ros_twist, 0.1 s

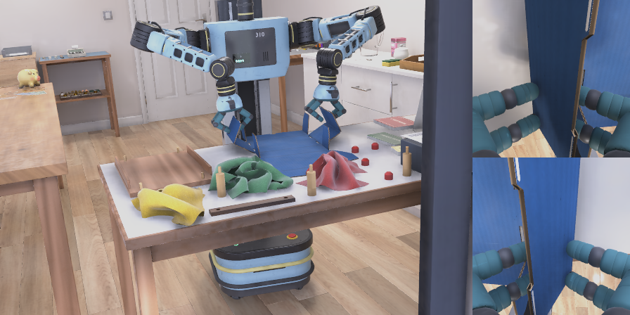R 458 -141 46, 0 11 -99, 0 -99 -11, 25, tips 19 -20 109, 19 21 109, -19 21 109, -19 -20 109. L 458 172 46, 0 -11 -99, 1 -99 11, 20, tips 19 18 109, 19 -19 110, -19 -19 110, -19 17 109. Base. Camera 2247 -413 491, -95 14 -28, 17 98 -7

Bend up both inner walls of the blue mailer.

right_twist: {linear: {x: 0.002, y: 0.105, z: 0.052}, angular: {x: -0.37, y: -0.01, z: 0.01}}
right_gripper: {position: 0.023}
right_thumb: {thumb_x: 0.000, thumb_y: 0.000, thumb_z: 0.000}
right_index: {index_x: 0.000, index_y: 0.000, index_z: 0.000}
right_middle: {middle_x: 0.000, middle_y: 0.000, middle_z: 0.000}
right_ring: {ring_x: 0.000, ring_y: 0.000, ring_z: 0.000}
left_twist: {linear: {x: 0.004, y: -0.100, z: 0.053}, angular: {x: 0.41, y: -0.02, z: 0.00}}
left_gripper: {position: 0.018}
left_thumb: {thumb_x: 0.000, thumb_y: 0.000, thumb_z: 0.000}
left_index: {index_x: 0.000, index_y: 0.000, index_z: 0.000}
left_middle: {middle_x: 0.000, middle_y: 0.011, middle_z: -0.002}
left_ring: {ring_x: 0.000, ring_y: 0.000, ring_z: 0.000}
cmd_vel: {linear: {x: 0.000, y: 0.000}, angular: {z: 0.00}}
